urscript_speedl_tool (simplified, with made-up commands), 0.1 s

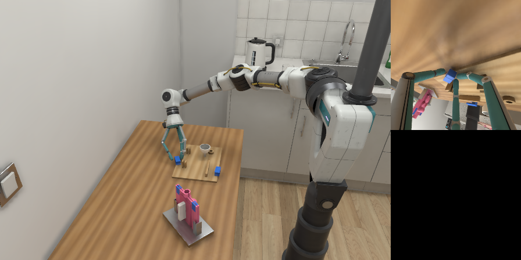R -71 867 1171, 16 77 -62, 97 0 25, 24, tips 0 -38 199, 8 4 199, -7 5 200. Base. Camera 894, 0 52 85, 100 0 0

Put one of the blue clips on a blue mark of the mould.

speedl(in_tool([0.000, 0.000, 0.000, 0.00, 0.00, 0.00]), a=5)
rq_move(234)
set_thumb([0.000, 0.000, 0.000])
set_index([0.000, 0.000, 0.000])
set_middle([0.000, 0.000, 0.000])
set_base([0.000, 0.000, 0.00])
